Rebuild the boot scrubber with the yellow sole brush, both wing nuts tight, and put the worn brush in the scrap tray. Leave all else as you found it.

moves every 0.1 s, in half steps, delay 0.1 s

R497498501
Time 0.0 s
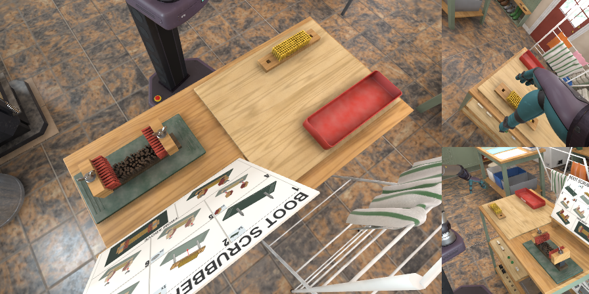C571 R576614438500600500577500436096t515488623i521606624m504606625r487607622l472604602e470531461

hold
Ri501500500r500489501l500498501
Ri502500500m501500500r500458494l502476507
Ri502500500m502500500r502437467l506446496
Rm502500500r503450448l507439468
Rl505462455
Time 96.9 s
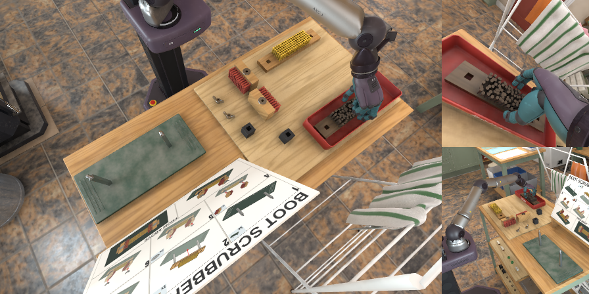C571 R609649338500600500558500418063t515508624i524586625m507586625r490541564l478540558e518582407

R473446542r500500501l501500501
R457468567r500499501
R441486593
R432494606r500499501
R428498613e450424596
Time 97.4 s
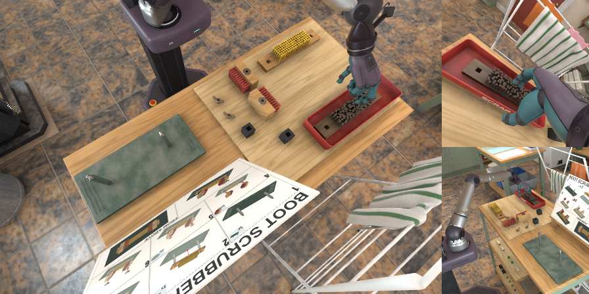C571 R602641350501600500558500418071t515504624i524590625m507590625r490540566l479540559e512569416

R426498614e447434594
R428498616e444442588
R428498616
R426498614
R426500614
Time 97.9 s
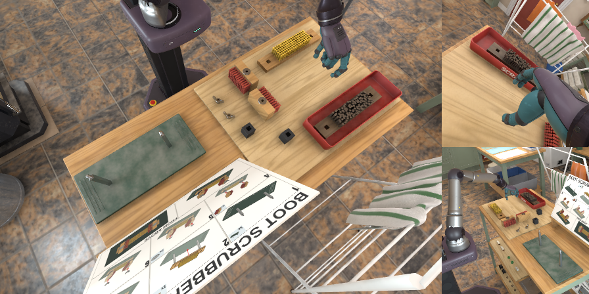C571 R586641375501600500558499418071t515504624i524590625m507590625r490540566l479540559e499554436

R426498614
R429500614
R436500604
R445504589
R461514561
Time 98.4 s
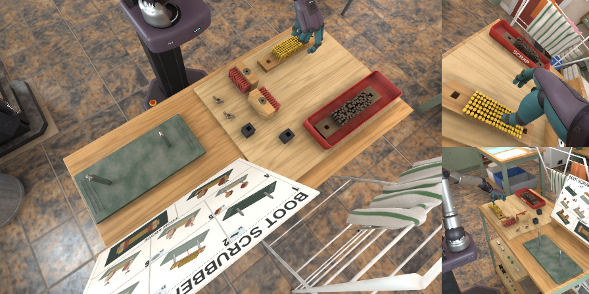C571 R571641399501600500558499418071t515504624i524590625m507590625r490540566l479540559e483546450

R476524537
R488520516
R494512506
hold
hold
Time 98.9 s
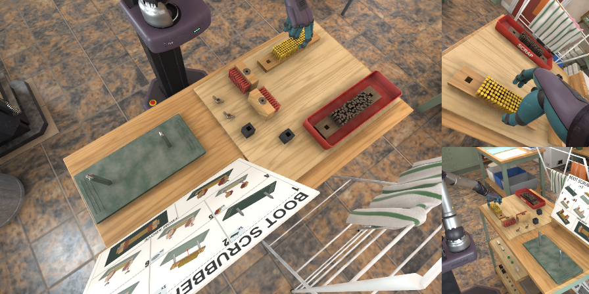C571 R567645405500600500558500418071t515504624i524590625m507590625r490540566l479540559e479545454

R498498499
hold
hold
hold
R500498500
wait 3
R498520496
R499540494
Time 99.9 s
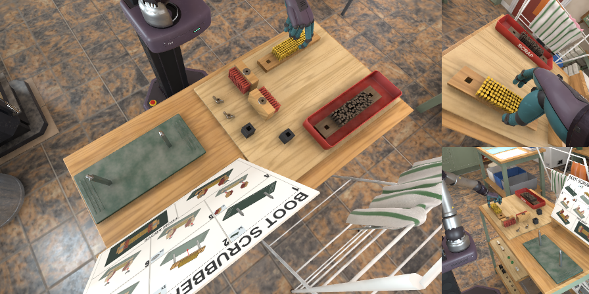C571 R567645405500600500558500418071t515504624i524590625m507590625r490540566l479540559e479545453

R499554494499502502500
R499550497t500505500i500495500m500495500
R498534499
R496518500t500505500i500495500m500495500
Rt500505500i500495500m500495500
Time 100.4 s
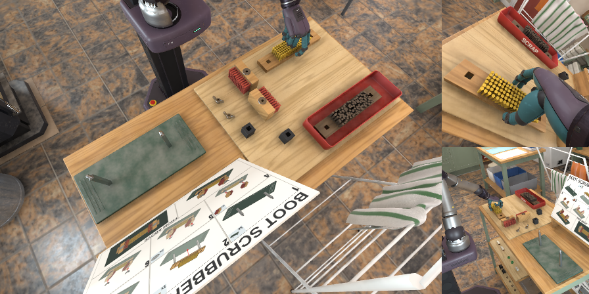C571 R567654404499600500557500418064t515507624i524586625m506586625r490540566l479540559e486548456

Rt500505500i500495500m500495500
Rt500505500i500495500m500495500
Rt500504500i500495500m500495500
Rt500504500i500495500m500495500
Rt500504500i500495500m500495500
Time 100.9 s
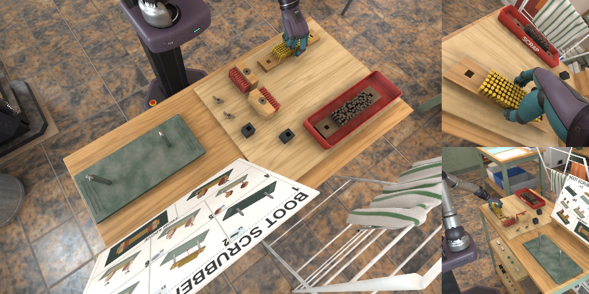C571 R567655404499600500557500418050t515514624i524578625m506579625r490540566l479540559e486549456

Rt500504500i500498500m500497499
Rt501517498i499492499m500492498r500501498l500500499
Rt502530493i499487497m499487495r500500497l500500497
Rt502533491i498484497m499485495l501500497
Rt503534490i498482496m499483494r500500497
Rm500482495r500500497l501501498
Rl500500498
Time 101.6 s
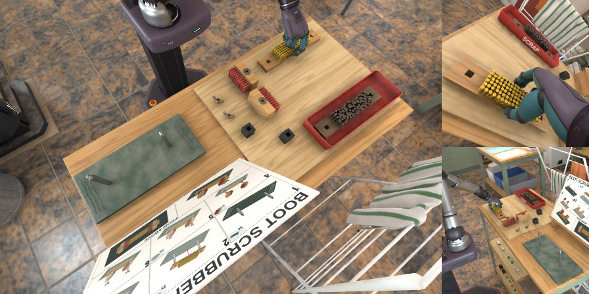C571 R567655404499600500557500418044t515517624i523576625m506576625r490540563l479540556e486549456

R498494499r500500497l500500498
R497476498l500500498
R494454494
R477434476m499482494r500501498l500501498
R459424457
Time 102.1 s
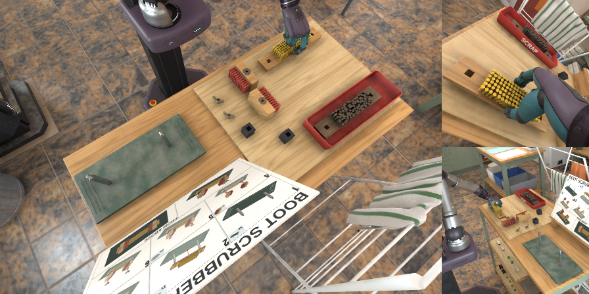C571 R567652404499600500557500418044t515517624i523576625m507576626r490540559l479540553e484547455

R439426432
R425436416r500501499l500501499
R418452405
R412464401
R411470398r500501499
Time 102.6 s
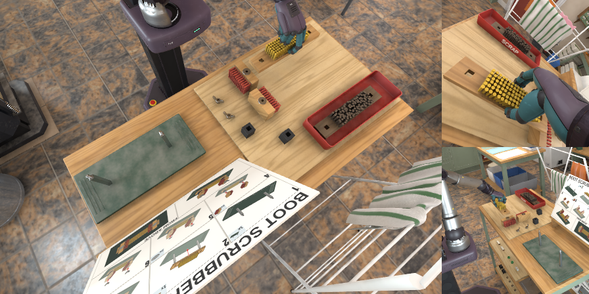C571 R555638389500600500557500418044t515517624i523576625m506576626r490541557l478542551e470540445

R408472398
R409472397
R411472398
R411472398
R409472397
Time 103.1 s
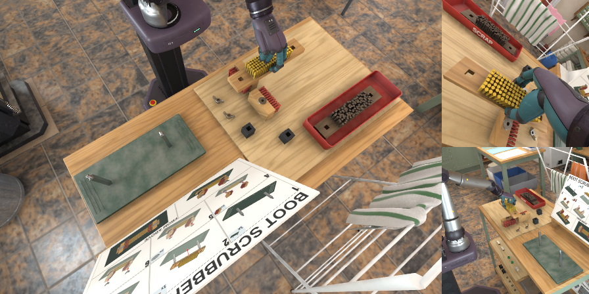C571 R536632366500600500557500418044t515517624i523576625m506576626r490542556l478542551e459537437

R408472396
R408472398
R406472402
R403472407
R394472413
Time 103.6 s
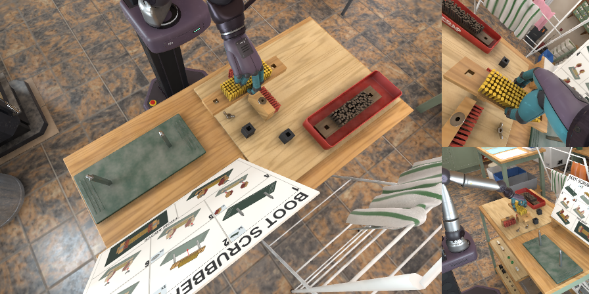C571 R517627344500600500557500418044t515517624i523576625m506576626r490542556l478542551e457537433

R387474420
R382476429
R381480433
R378484434e515508462
R378488434
